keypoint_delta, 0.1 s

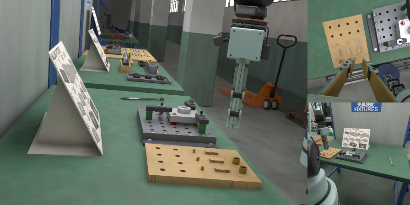R 244 232 955, 0 100 1, 26 -1 96, 31. Camera 351, 2 22 98, 99 -10 0

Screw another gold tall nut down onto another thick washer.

R506512477508499497492500500
